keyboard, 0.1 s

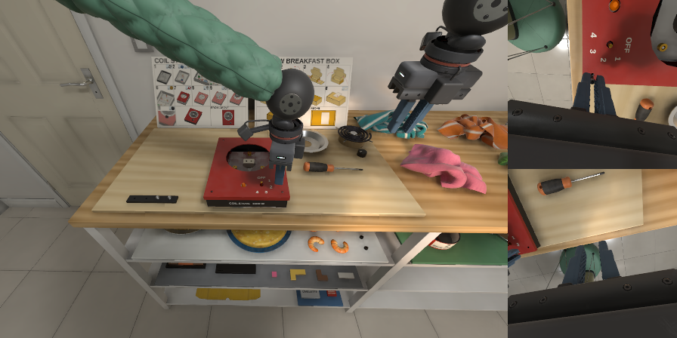R 308 211 377, 0 99 14, 100 0 -2, 21. L 63 351 367, -1 100 0, 19 0 98, 8. Base. Camera 475, 0 66 75, 100 0 0

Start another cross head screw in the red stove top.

L> d2 r1 q2 x1
